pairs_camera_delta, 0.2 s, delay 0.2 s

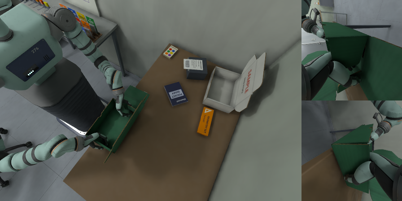R -236 223 743, 49 66 57, 53 -75 40, 9, tips 13 26 104, 18 47 104, 3 48 106. L -119 58 828, 65 53 55, 43 -85 30, 28, tips 13 -18 104, 18 -59 105, 4 -59 105. Base. Camera 1574, 1 -43 -90

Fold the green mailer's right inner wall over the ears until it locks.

R: position x=-6 y=-22 z=-39 rotation rx=-0.1 ry=+0.4 rz=-0.2 grip=+19 thumb thumb_x=+0 thumb_y=-7 thumb_z=+0 index index_x=+0 index_y=+11 index_z=+1 middle middle_x=+0 middle_y=+12 middle_z=+0 | L: position x=+2 y=-23 z=-36 rotation rx=-0.4 ry=+0.5 rz=+0.0 grip=-1 thumb thumb_x=+0 thumb_y=+0 thumb_z=+0 index index_x=+0 index_y=-1 index_z=+0 middle middle_x=+0 middle_y=+0 middle_z=+0 | base forward=+0 left=+0 turn_left=+0.0
